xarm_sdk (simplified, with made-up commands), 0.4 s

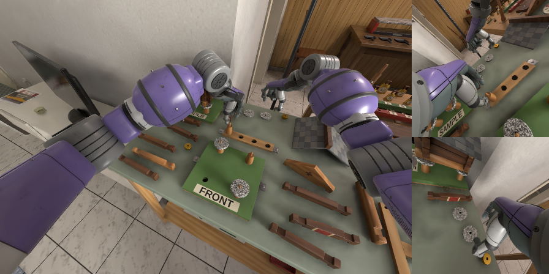R 705 -263 59, 0 0 -100, 93 36 0, 36, tips 15 12 112, 15 83 113, 6 43 74, -10 40 66. L 595 -88 90, 0 0 -100, -78 63 0, 32, tips 15 -24 124, 24 -70 126, 6 -70 125, -10 -40 66. Base. Head 0 48. Camera 184 0 441, 67 0 -74, 0 -100 0
right.set_servo_cartesian([704.7, -263.0, 58.8, 179.9, 0.3, 111.1])
right.set_gripper_position(321)
right.move_thumb(15.3, 11.7, 112.2)
right.move_index(15.2, 82.6, 113.4)
right.move_middle(6.2, 43.4, 74.1)
right.move_ring(-9.8, 40.5, 65.9)
left.set_servo_cartesian([594.7, -88.4, 89.7, 180.0, 0.0, -129.1])
left.set_gripper_position(281)
left.move_thumb(15.2, -23.6, 124.1)
left.move_index(24.1, -70.3, 125.6)
left.move_middle(6.4, -70.3, 125.2)
left.move_ring(-9.8, -40.3, 66.1)
base.move(0.0, 0.0, 0.0)
head.move(0.0, 48.0)

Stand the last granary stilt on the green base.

right.set_servo_cartesian([704.8, -262.8, 59.1, 179.9, 0.3, 111.1])
right.set_gripper_position(327)
right.move_thumb(15.3, 12.0, 111.3)
right.move_index(15.4, 82.5, 114.3)
right.move_middle(6.2, 43.4, 74.2)
right.move_ring(-9.8, 40.5, 66.0)
left.set_servo_cartesian([595.6, -87.2, 62.2, 180.0, 0.0, -129.1])
left.set_gripper_position(282)
left.move_thumb(15.3, -23.5, 124.1)
left.move_index(24.1, -70.5, 125.6)
left.move_ring(-9.8, -40.3, 66.2)
base.move(-0.1, 0.2, 0.0)
